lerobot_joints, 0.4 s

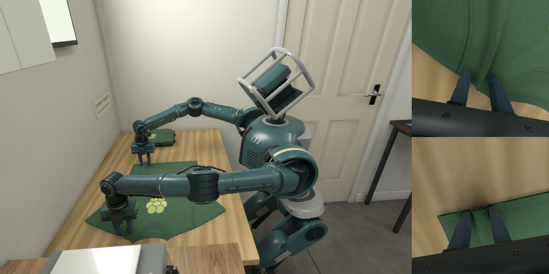R joints 104 21 -124 52 -61 77 -66, 615 -224 815, 0 -1 -100, -100 1 0, 28. L joints 103 21 -122 52 -63 76 -64, 616 216 814, 1 -2 -100, -100 -2 -1, 29. Torso joints 248. Base. Camera 360 803 1458, -6 -90 -44, -100 7 -2
{"right_j1.pos": 104.0, "right_j2.pos": 20.7, "right_j3.pos": -124.4, "right_j4.pos": 51.8, "right_j5.pos": -61.3, "right_j6.pos": 76.6, "right_j7.pos": -66.1, "right_grip.pos": 26, "left_j1.pos": 103.1, "left_j2.pos": 21.2, "left_j3.pos": -121.8, "left_j4.pos": 52.4, "left_j5.pos": -62.6, "left_j6.pos": 76.4, "left_j7.pos": -64.2, "left_grip.pos": 26, "t1.pos": 247.7, "forward.pos": 0.0, "left.pos": 0.0, "turn_left.pos": 0.0}

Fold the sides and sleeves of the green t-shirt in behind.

{"right_j1.pos": 103.3, "right_j2.pos": 20.5, "right_j3.pos": -124.4, "right_j4.pos": 51.1, "right_j5.pos": -61.1, "right_j6.pos": 76.6, "right_j7.pos": -66.4, "right_grip.pos": 23, "left_j1.pos": 102.8, "left_j2.pos": 21.0, "left_j3.pos": -122.0, "left_j4.pos": 52.2, "left_j5.pos": -63.0, "left_j6.pos": 76.0, "left_j7.pos": -64.5, "left_grip.pos": 22, "t1.pos": 247.2, "forward.pos": -0.1, "left.pos": 0.0, "turn_left.pos": 0.0}
